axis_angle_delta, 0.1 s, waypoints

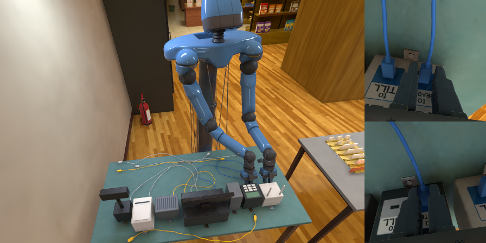R 595 40 49, 37 -5 -93, 14 99 0, 14. L 614 168 50, 36 -5 -93, 14 99 0, 22. Base. Camera 1145 -499 1195, -75 16 -64, 25 97 -5

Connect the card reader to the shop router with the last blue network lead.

right position: -0.3 0.1 0.2; rotation: 0.25 -0.12 0.96 0.1; gripper: 2.8
left position: -0.2 0.0 0.1; rotation: -0.19 -0.98 0.01 1.1; gripper: 2.8
base: 0.1 0.0 0.0
